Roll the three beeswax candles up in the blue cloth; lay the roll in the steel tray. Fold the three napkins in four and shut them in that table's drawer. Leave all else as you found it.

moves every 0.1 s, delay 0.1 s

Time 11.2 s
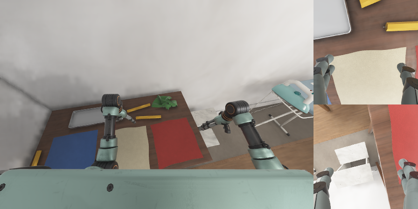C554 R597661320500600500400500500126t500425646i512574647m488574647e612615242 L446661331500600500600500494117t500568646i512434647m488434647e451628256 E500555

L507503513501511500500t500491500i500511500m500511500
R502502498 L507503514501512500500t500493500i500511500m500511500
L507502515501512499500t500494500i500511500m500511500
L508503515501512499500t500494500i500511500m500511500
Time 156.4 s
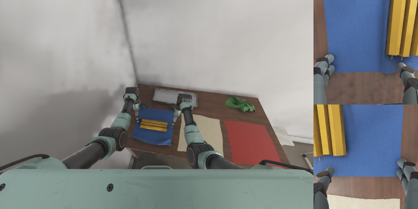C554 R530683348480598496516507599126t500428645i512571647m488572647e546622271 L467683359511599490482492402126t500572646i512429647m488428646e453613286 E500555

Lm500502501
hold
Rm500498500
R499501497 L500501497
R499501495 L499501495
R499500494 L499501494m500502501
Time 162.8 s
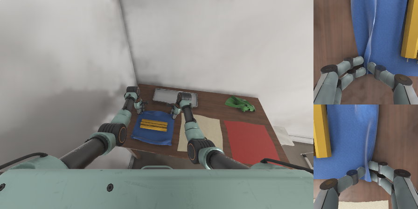C555 R531684355481598500516503599000t500493641i512510643m488508643e548620275 L468685365512599495484497401001t500510642i512489644m488495643e452609290 E500555

R500501502t500505499i500495499m500495499 L501501502t500492497i500506498m500504499
R500501502t500505499i500495499m500495499 L501500502i500505499
R500502502t500504499i500497500 L500500502m500504500
R500502502t500506498i500495499m500495499 L500501502t500494498i500503500
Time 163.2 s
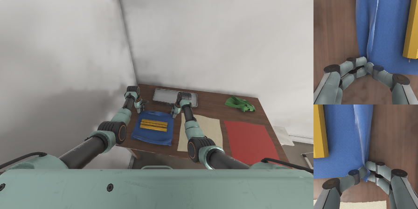C554 R531685356481598500516503599000t500494641i512507644m488505643e548619277 L468685366512599496484498401000t500507641i512494643m488496643e452608292 E500555

Rt500507497m500495499 Lt500493497m500505499
Ri500495498 Lt500492497i500503499
Rt500508497i500495498m500495499 Li500504499m500505499
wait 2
Ri500494498 Lt500491496
R500502500t500509496m500494498 Li500504498m500505498
hold
R500500500 L500501499
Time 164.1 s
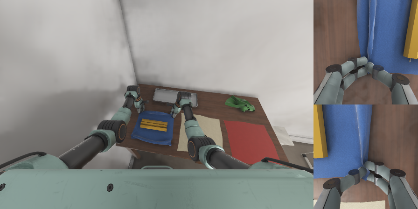C554 R531684356481598500516503599000t500493642i512506644m488504643e548619277 L468685367512599496484498401000t500508642i512495643m488497643e452607293 E500555

R501499499 L500499499
R501497499 L499497500
R501495499i500494497 L499495499m500506498
R501493498t500508497i500495498m500495498 L499493499t500491496
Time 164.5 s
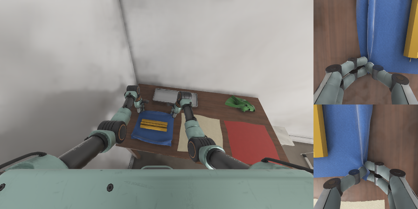C555 R531683356481598500516503599000t500494642i512506644m488505644e548619276 L468684366512599495484497401000t500507642i512495644m488496644e452608291 E500555

R501493498t500503499i500499499m500498500 L499492499t500495499i500501500m500503500
R501494499t500501500i500500501m500499500 L499494498t500499500i500498501m500500501
R501495500t500502500i500499500 L499495499i500499501
Rm500498500 Lt500498500m500502500
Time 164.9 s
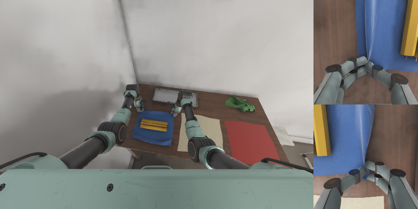C555 R532681356481598500516503599000t500493643i512507645m488505645e548619276 L468682366512599496484498401000t500508643i512493644m488495645e452609291 E500555

R500498499
Rt500503499i500498499m500497499 Li500501500
Lt500497499i500502500m500503499
hold
R500500501 L500499500501500500500t500496499
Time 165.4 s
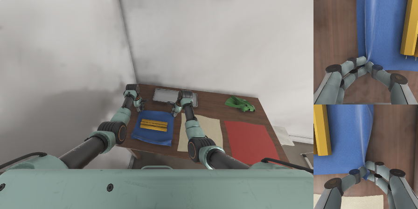C555 R532681356481598500516503599000t500494644i512507645m488505645e548619276 L468681366512599496484498401000t500507644i512494645m488495645e452608291 E500555

R501500503501500499500 L501499502502500500500
R501499504 L501499504502500500500m500504499
R501499505501500500500 L501499505502500500500i500502499
R501499506502501500500 L501499506502500500500t500496498i500503499
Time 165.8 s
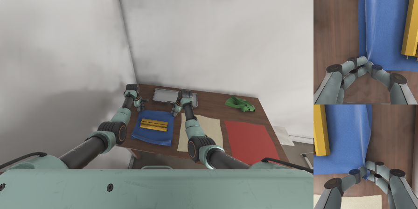C555 R532681357481598501516502599000t500494644i512506645m488505645e548618277 L468681368512599498484500401000t500507644i512494645m488495646e452608291 E500555

R501499506502501499500 L501499506503500500500m500505498
R501499507502500499500 L502498506503500500500
R501499507 L502498506503500500500t500495498
R502499507502500499500 L501498507503500500500
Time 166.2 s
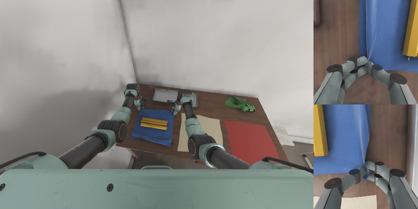C555 R533681361482598504517499599000t500494644i512506645m488505645e549617279 L469681371512599502484503401000t500507644i512494645m488495646e453607293 E500555

R502499507 L501499507502500500500
R501499507502501500500 L501499507503500500500
R501499507502501500500 L501499506503500500500
R501499506502500499500 L502499505503500500500
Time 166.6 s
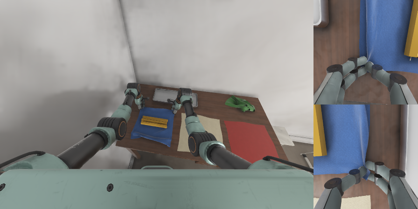C555 R533681364483598507518497598000t500494644i512506645m488505645e549616281 L469681375512599506484508402000t500507644i512494645m488495646e453605294 E500555

R501499506 L502498506
R501498506502500500500 L501499505502500500500
R501499505 L501498505502499499500
R501499503501500499500 L501499503502499499500
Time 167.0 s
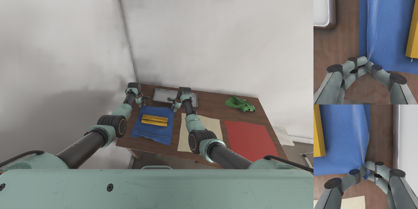C555 R534681367483598509518494598000t500494644i512506645m488505645e549615283 L470682378512599509484511402000t500507644i512494645m488495646e453603296 E500555

R501499503 L500498503502500500500
hold
hold
hold
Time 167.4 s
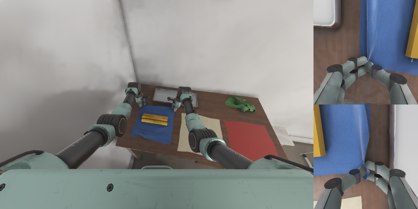C555 R534681369484598509518493598000t500494644i512506645m488505645e549614284 L470681379512599510484512402000t500507644i512494645m488495646e453602297 E500555

R500495497501501500500 L501496497
R499491496502501500500 L501492495
R498489495 L500489494499500500500
R498489494501500500500 L499489494
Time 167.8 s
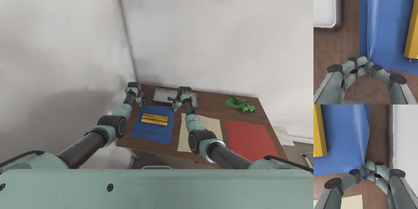C555 R534679368484598511518492598000t500494644i512506645m488505645e548616281 L470680378512599510484512402000t500507644i512494645m488495646e453604294 E500555

R498489493502500500500 L499489494499500500500
R499489492502501500500 L499489493
R499488491501501501500 L499488492
R499488489501500502500 L499488489500500499500
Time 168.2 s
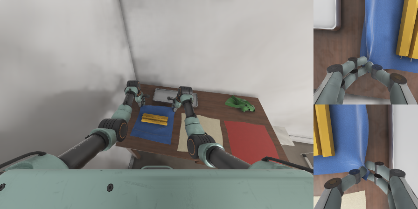C555 R533675365484598514519489598000t500494644i512506645m488505645e547618277 L470675376512599509484511402000t500507644i512495645m488495646e454608291 E500555

R498488488502500503500 L498488488
R498489486501500503500 L497489486500500498500
R498490485501500503500 L497490485
R498491485501500503500 L497492485501500498500
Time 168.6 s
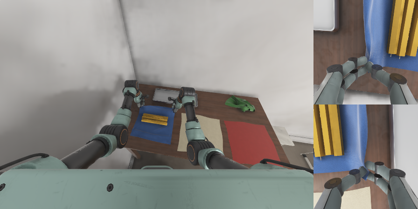C555 R532669359480597516520488597000t500494644i512506645m488505645e547621271 L469670370515598509485512402000t500507644i512495645m488495646e454613285 E500555

R498494486502500503500 L498493486
R497495485503501504500 L497495485501499498500
R497496484503501504500 L497496485502499498500
R498497485503500504500 L497496484502500498500
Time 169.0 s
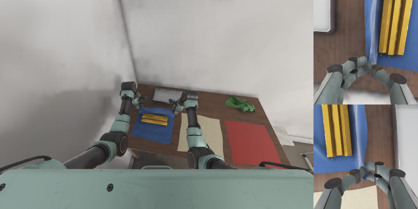C555 R531667354475595519521486597000t500494644i512506645m488505645e547624263 L468668365517598511486514402000t500507644i512495645m488495646e453618278 E500555

R498497485503500504500 L498497485502500498500
R498498485503501504500 L498499485502500498500
R498500485503501504500 L498500485502499499500
R498502485503501503500 L497502485503499500500
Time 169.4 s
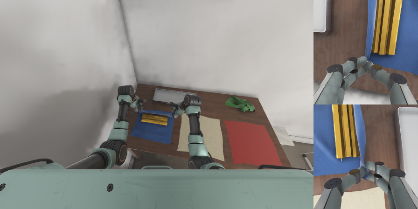C555 R530667348470592524523483596000t500494644i512506645m488505645e547627254 L467667359520597515486518403000t500507644i512495645m488495646e453622270 E500555

R498504485504501503500 L498504485504500499500
R498506485504502503500 L498505486504500499500
R498508486504502503500 L497506487504499500500
R498508488504501503500 L498508488504499500500
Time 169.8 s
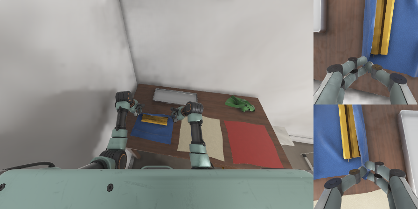C554 R529669342466589531527478594000t500494644i512506645m488505645e547628245 L466670352521596521488524404000t500507644i512495645m488495646e453625261 E500555

R499509490504501503500 L499509490504499499500
R499510491504502503500 L499510491504499500500
R499512490505502502500 L498512491504499500500
R499513491505502502500 L499513491504500500500
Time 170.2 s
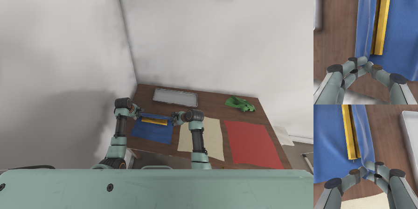C554 R528673338463586536530474592000t500494644i512506645m488505645e548629236 L465674349521594526489529405000t500507644i512495645m488495646e453627253 E500555

R499511493504502501500 L499511492504500500500
R499509494503501501500 L499508494503499500500
R499505496 L499505496
hold
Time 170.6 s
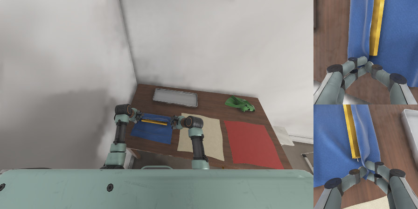C554 R528678336462583541532470590000t500494644i512506645m488505645e548629232 L465678347521593531490534406000t500507644i512495645m488495646e453628249 E500555

hold
hold
hold
R500500498 L500499498
R500500496 L500500496
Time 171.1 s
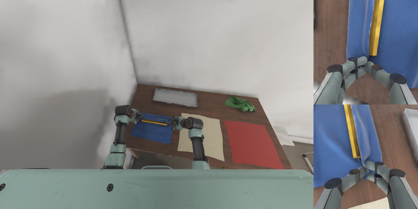C554 R528678336462583541532470590000t500494644i512506645m488505645e548629232 L465679346520593531490534406000t500507644i512495645m488495646e453628249 E500555

R499501495500500501500 L499500495
R499501494 L499500495501500501500
R499501494500500501500 L499501495
R500500496 L499500496
